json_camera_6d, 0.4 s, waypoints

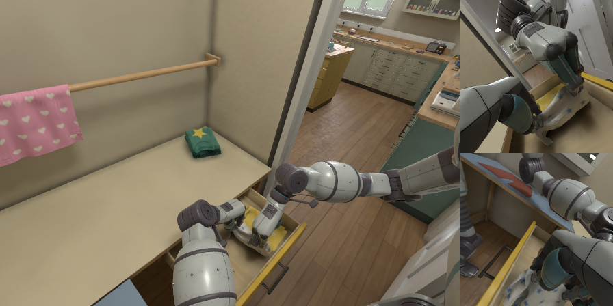R 109 309 791, -12 78 61, -69 38 -62, 0, tips 19 44 153, 30 61 154, 9 62 155. L 20 267 859, 9 63 77, -69 60 -41, 0, tips 23 -47 154, 31 -66 156, 6 -60 154. Base. Camera 1526, 12 -78 -61
{"right": {"position": [0.109, 0.309, 0.791], "rotation": [0.718, 0.491, -0.494, -0.686, 0.381, -0.620], "gripper": 0.000, "thumb": [0.019, 0.044, 0.153], "index": [0.030, 0.061, 0.154], "middle": [0.009, 0.062, 0.155]}, "left": {"position": [0.020, 0.267, 0.859], "rotation": [0.719, 0.493, -0.490, -0.688, 0.600, -0.408], "gripper": 0.000, "thumb": [0.023, -0.047, 0.154], "index": [0.031, -0.066, 0.156], "middle": [0.006, -0.060, 0.154]}, "base": [0.000, 0.000, 0.000]}

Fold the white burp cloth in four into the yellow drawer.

{"right": {"position": [0.088, 0.321, 0.776], "rotation": [0.717, 0.493, -0.493, -0.687, 0.379, -0.620], "gripper": 0.000, "thumb": [0.026, 0.083, 0.136], "index": [0.028, 0.036, 0.141], "middle": [0.007, 0.050, 0.148]}, "left": {"position": [0.000, 0.278, 0.843], "rotation": [0.720, 0.491, -0.490, -0.692, 0.565, -0.450], "gripper": 0.000, "thumb": [0.026, -0.087, 0.135], "index": [0.029, -0.039, 0.142], "middle": [0.007, -0.049, 0.148]}, "base": [0.000, 0.000, 0.000]}
